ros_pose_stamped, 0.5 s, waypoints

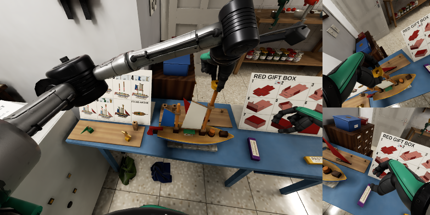R 496 -369 192, 3 42 -91, 99 10 7, 30, tips 15 24 124, 23 69 125, 7 69 125, -10 41 66, -22 40 59. L 468 -83 375, 6 -13 -99, -99 -10 -5, 28, tips 15 -24 124, 23 -66 125, 6 -67 125, -10 -43 56, -22 -42 51. Base. Head 12 45. Camera 93 16 632, 67 15 -73, 21 -98 -1
right_pose: {position: {x: 0.4960, y: -0.3689, z: 0.1917}, orientation: {x: -0.649, y: -0.729, z: -0.171, w: 0.135}}
right_gripper: {position: 0.0299}
right_thumb: {thumb_x: 0.0150, thumb_y: 0.0243, thumb_z: 0.1242}
right_index: {index_x: 0.0234, index_y: 0.0693, index_z: 0.1253}
right_middle: {middle_x: 0.0066, middle_y: 0.0690, middle_z: 0.1252}
right_ring: {ring_x: -0.0097, ring_y: 0.0406, ring_z: 0.0661}
right_little: {little_x: -0.0218, little_y: 0.0395, little_z: 0.0589}
left_pose: {position: {x: 0.4684, y: -0.0828, z: 0.3748}, orientation: {x: 0.738, y: -0.671, z: 0.069, w: 0.028}}
left_gripper: {position: 0.0279}
left_thumb: {thumb_x: 0.0153, thumb_y: -0.0236, thumb_z: 0.1243}
left_index: {index_x: 0.0235, index_y: -0.0663, index_z: 0.1253}
left_middle: {middle_x: 0.0060, middle_y: -0.0668, middle_z: 0.1251}
left_ring: {ring_x: -0.0101, ring_y: -0.0434, ring_z: 0.0558}
left_little: {little_x: -0.0218, little_y: -0.0415, little_z: 0.0512}
base: {forward: 0.0000, left: 0.0000, turn_left: 0.000}
head: {pan: 0.213, tilt: 0.787}

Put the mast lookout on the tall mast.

right_pose: {position: {x: 0.4961, y: -0.3690, z: 0.1853}, orientation: {x: -0.649, y: -0.729, z: -0.172, w: 0.135}}
right_gripper: {position: 0.0301}
right_thumb: {thumb_x: 0.0152, thumb_y: 0.0241, thumb_z: 0.1242}
right_index: {index_x: 0.0234, index_y: 0.0697, index_z: 0.1253}
right_middle: {middle_x: 0.0066, middle_y: 0.0691, middle_z: 0.1252}
right_little: {little_x: -0.0217, little_y: 0.0395, little_z: 0.0590}
left_pose: {position: {x: 0.4697, y: -0.0875, z: 0.3751}, orientation: {x: 0.737, y: -0.671, z: 0.073, w: 0.029}}
left_gripper: {position: 0.0130}
left_thumb: {thumb_x: 0.0153, thumb_y: -0.0337, thumb_z: 0.1224}
left_index: {index_x: 0.0225, index_y: -0.0613, index_z: 0.1243}
left_middle: {middle_x: 0.0060, middle_y: -0.0619, middle_z: 0.1241}
left_ring: {ring_x: -0.0102, ring_y: -0.0437, ring_z: 0.0556}
left_little: {little_x: -0.0211, little_y: -0.0406, little_z: 0.0520}
base: {forward: 0.0001, left: 0.0003, turn_left: -0.001}
